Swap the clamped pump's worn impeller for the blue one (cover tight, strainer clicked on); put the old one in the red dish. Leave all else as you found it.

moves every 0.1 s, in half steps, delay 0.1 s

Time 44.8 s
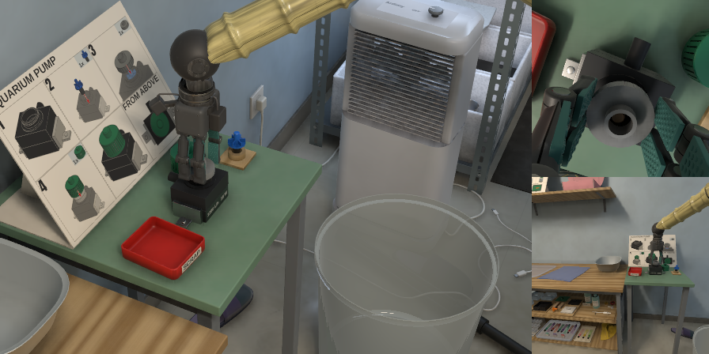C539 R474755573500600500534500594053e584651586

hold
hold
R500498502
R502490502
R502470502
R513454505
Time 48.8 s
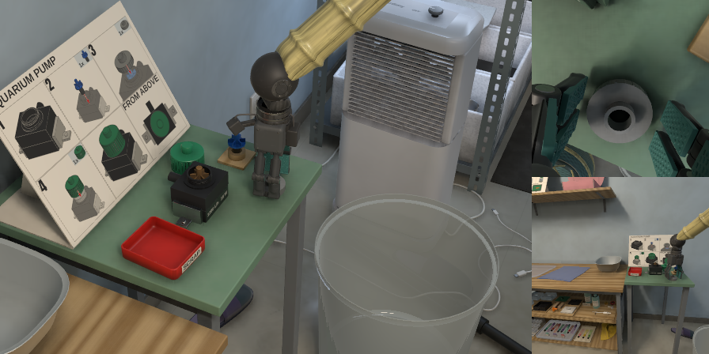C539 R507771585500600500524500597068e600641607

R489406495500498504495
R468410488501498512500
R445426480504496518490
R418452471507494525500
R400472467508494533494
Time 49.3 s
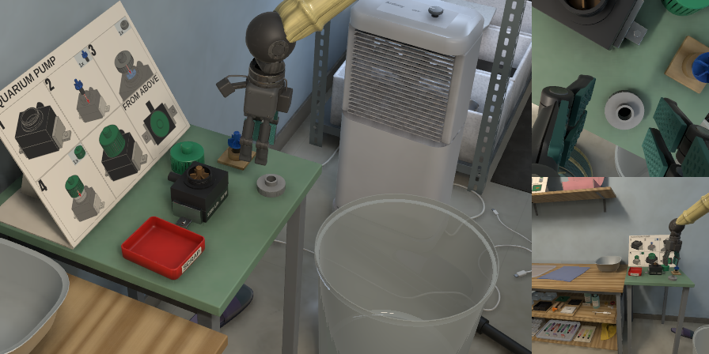C539 R498749582489599502521501598056e605630605

R398484468506494536500
R404488469506494536497
R423494475507494529500
R446496482506496521500
R473496489
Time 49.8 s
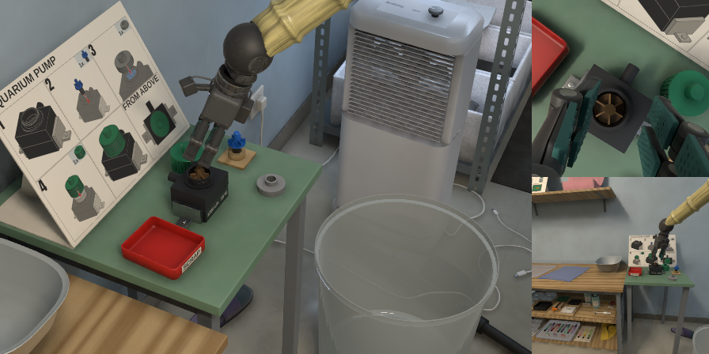C539 R474746574462592506516500599046e597630592

hold
hold
hold
R500518502500500502483
R500534504500500502480
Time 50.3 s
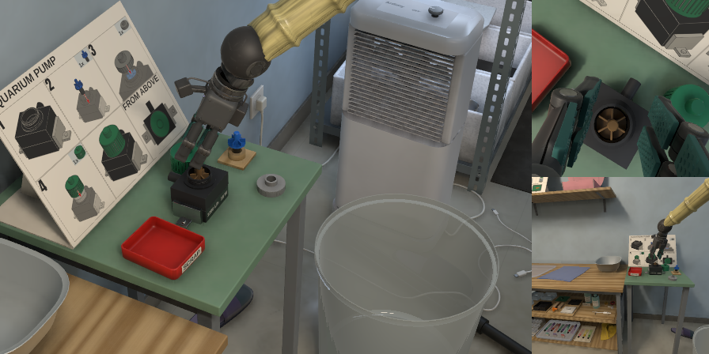C539 R472746573459591507516500599046e596630590

R500538502
R500528500
R500516498
hold
hold
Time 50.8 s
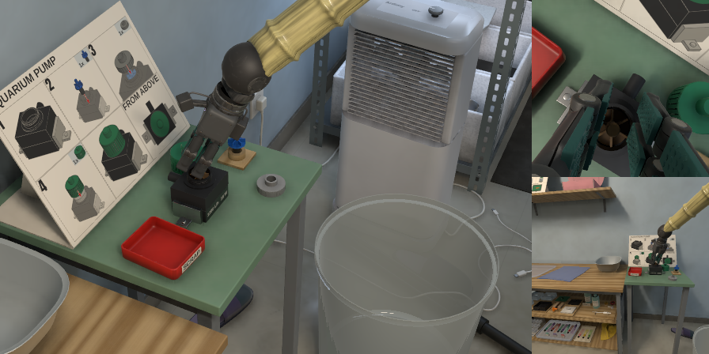C539 R472753573458591507516500599026e594634589

R500498500500500500474
hold
hold
hold
hold
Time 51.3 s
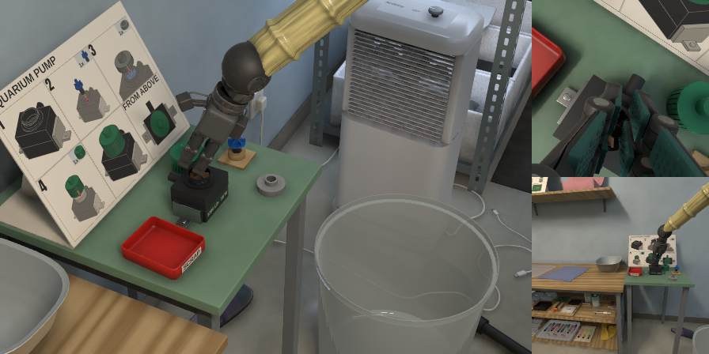C539 R472753573458591507516500599011e594634589

hold
R500476500
R500452500
R502432496
R499432490
R486448465500496500500e504490498
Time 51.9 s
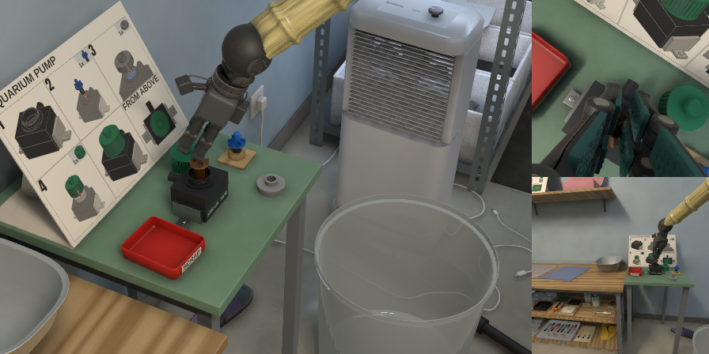C539 R472742573458590507516500599011e597630590

R473472437500492498500e486508482
R462492416500488500500
R459504402500488500500
R460510398500488502500
R463518404500488502500
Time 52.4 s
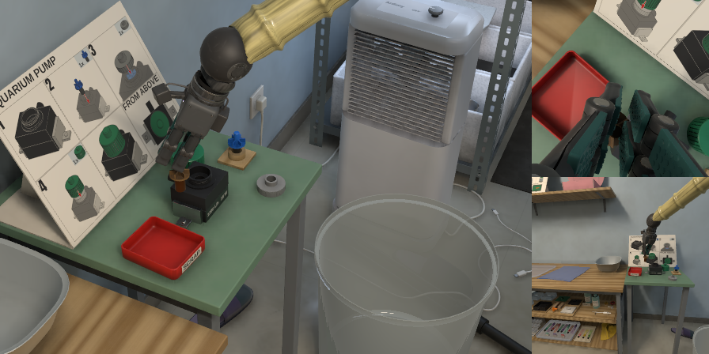C539 R463738553459591503507500600011e592631583

R469534427500490502500
R481550454500494502500
R489552477
R497540490
R502522498
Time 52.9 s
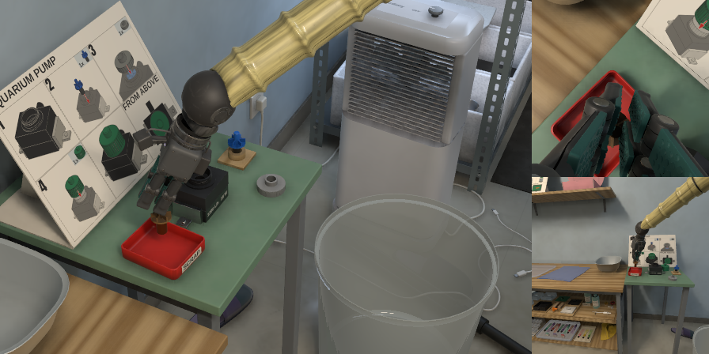C539 R457749539457591501501499600011e584640572

R502506500500498500500
hold
hold
R500516500
R500532500
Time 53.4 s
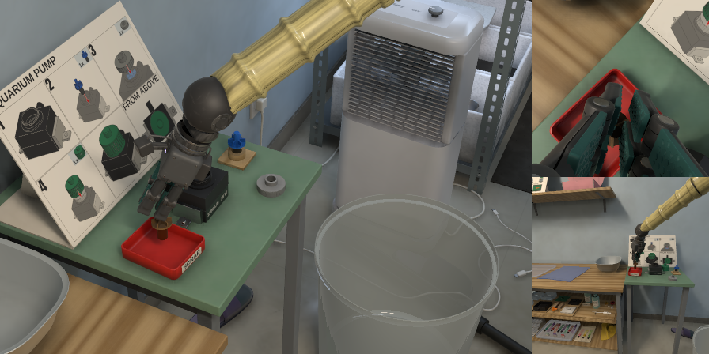C539 R457751538457590500500500600011e583642572

R500536500
R500530500
R500522500
R500514500
R502506498
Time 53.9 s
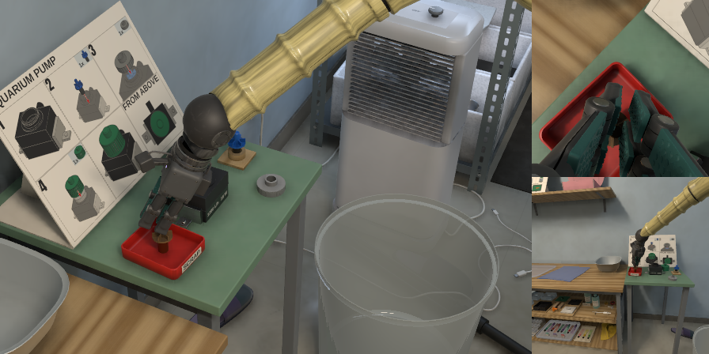C539 R457759539457590500500500600011e581646571

R502502498
hold
hold
R500500500500500500519
hold
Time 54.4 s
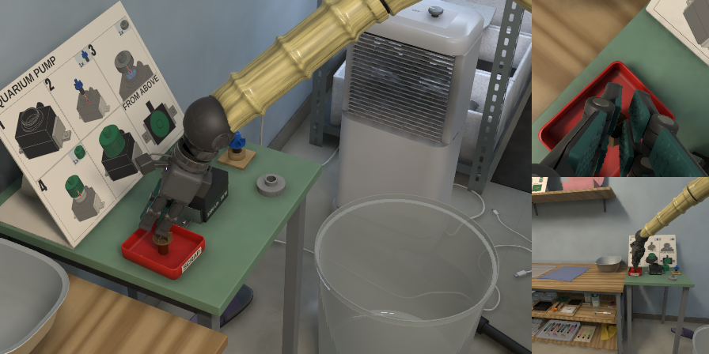C539 R457760538457591500500500600011e580647571

hold
hold
hold
hold
R500476500
R502454502500502500503
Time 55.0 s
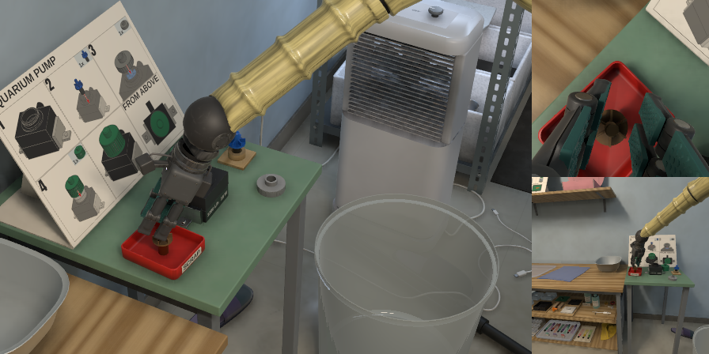C539 R457760538458591500500500600030e580647571

R508440515
R516442530500504500507
R525460560498508498500
R538484582498510498506
R541496596500512498500e535476556
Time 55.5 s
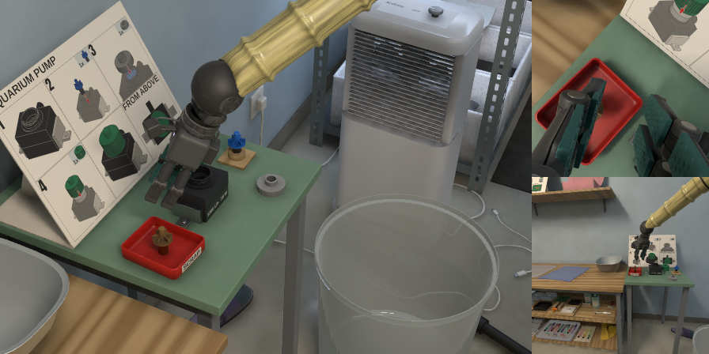C539 R462747548458591502505500600041e586637576

R543502594500514498506e532480553
R543504596500514498500
R543504596500512498505
R543502598500512498500
R545504595500514500506
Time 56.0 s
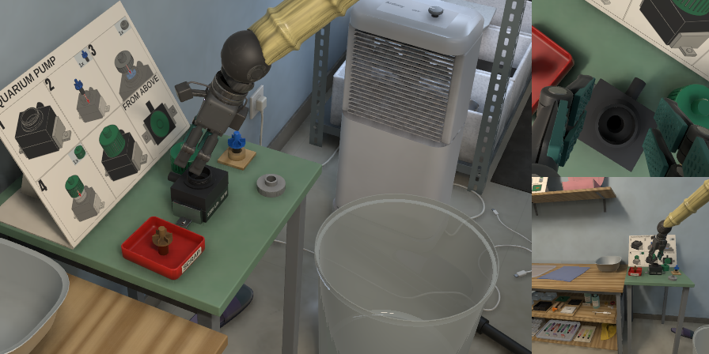C539 R473747574459591506516501599056e596631590

R543504596502514500500
R543502596502512498505
R541502590500512498500
R538502582500512500500
R530504565502510500500
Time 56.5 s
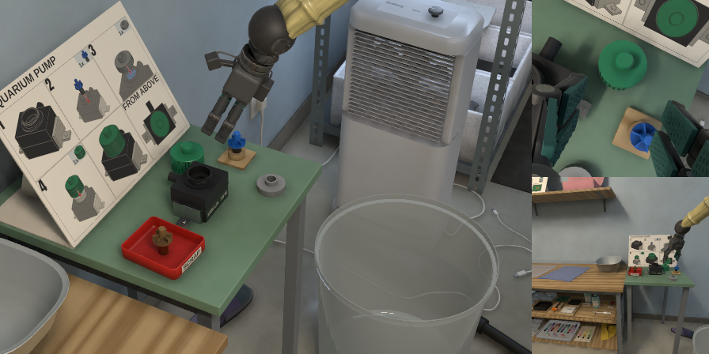C539 R484748600460591511528501596068e605628602

R521500542502506500500
R510498521
R503498506500502500503
hold
R500500498
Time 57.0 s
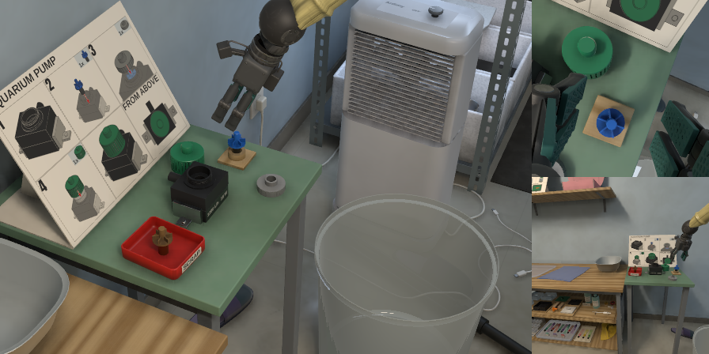C539 R488749609460591513532500595071e609627606

hold
hold
R500516500500500500468
R498532500500500500460
R498536500500500500460
R498530500500500500469
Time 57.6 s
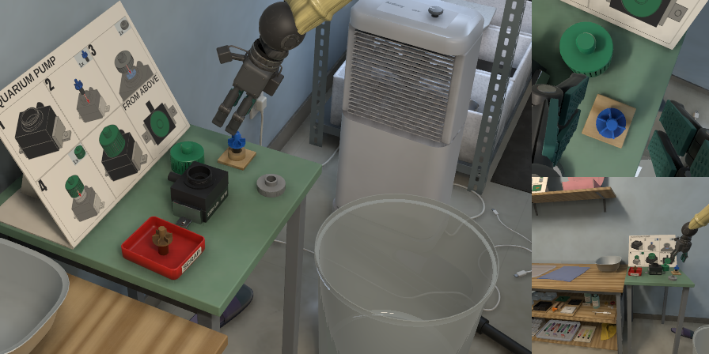C539 R488752609461591513532500595057e608628606

R502526500
R502520500
R500512500
hold
hold
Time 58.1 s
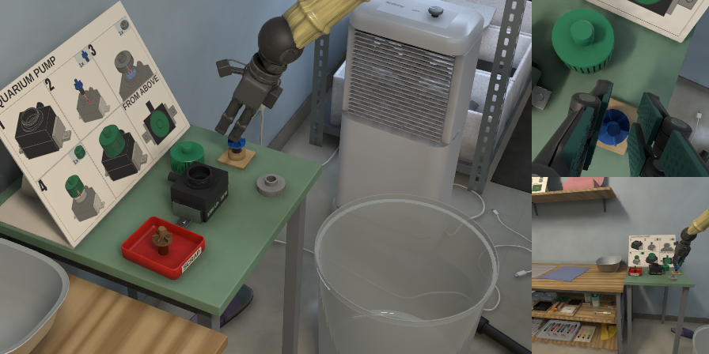C539 R488759609461591513532500595026e605632605

R502498498500500500474
hold
R500498500
hold
hold
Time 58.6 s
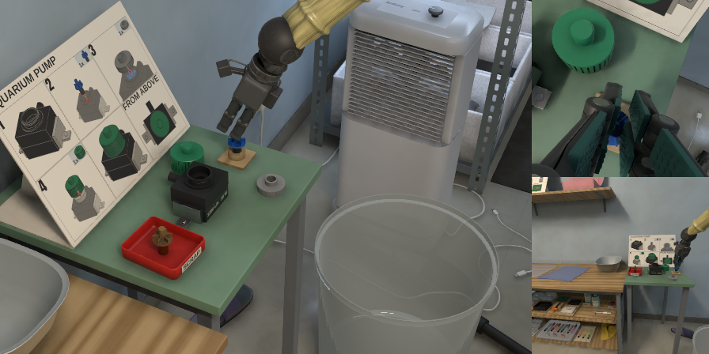C539 R488759609461591513532500595011e605631605

hold
R500476498
R500450498
R499428494
R497420488500498500500
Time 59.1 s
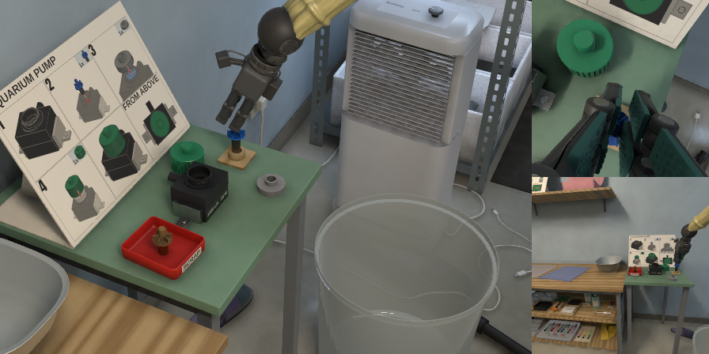C539 R488752609461591513532500595010e607629606

R484428468500494498500
R473442443500492498500
R463466420500490500500e480496470
R457484404500486500500e468508463
R452496397500486502500e461514458
